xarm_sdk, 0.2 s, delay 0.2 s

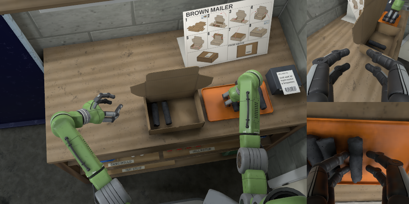R 594 -298 843, 9 1 -100, -6 100 0, 36, tips 18 -26 147, 18 26 147, -18 26 147, -18 -26 147. L 589 240 1007, 42 -70 -58, -86 -51 0, 35, tips 18 25 147, 18 -25 147, -18 -25 147, -18 26 146. Base. Camera 104 146 2204, 37 -5 -93, -15 -99 -1
right.set_servo_cartesian([593.7, -298.1, 842.5, 179.8, 5.0, -176.4])
right.set_gripper_position(240)
right.move_thumb(18.2, -26.0, 146.8)
right.move_index(18.4, 25.6, 146.8)
right.move_middle(-18.4, 25.6, 146.8)
right.move_ring(-18.4, -25.8, 147.1)
left.set_servo_cartesian([589.4, 240.5, 1007.4, -179.8, -54.8, -59.4])
left.set_gripper_position(233)
left.move_thumb(18.3, 25.2, 146.6)
left.move_index(18.4, -25.3, 146.6)
left.move_middle(-18.4, -25.3, 146.5)
left.move_ring(-18.4, 25.5, 146.3)
base.move(0.0, 0.0, 0.0)

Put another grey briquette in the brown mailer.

right.set_servo_cartesian([593.4, -298.0, 842.4, 179.8, 5.1, -176.4])
right.set_gripper_position(200)
right.move_thumb(18.2, -21.5, 146.8)
right.move_index(18.4, 21.6, 146.8)
right.move_middle(-18.4, 21.6, 146.8)
right.move_ring(-18.4, -20.8, 147.1)
left.set_servo_cartesian([589.2, 240.6, 1007.4, -179.8, -54.8, -59.3])
left.set_gripper_position(230)
left.move_thumb(18.3, 25.4, 146.6)
left.move_index(18.4, -25.6, 146.6)
left.move_middle(-18.4, -26.1, 146.3)
left.move_ring(-18.4, 26.5, 146.1)
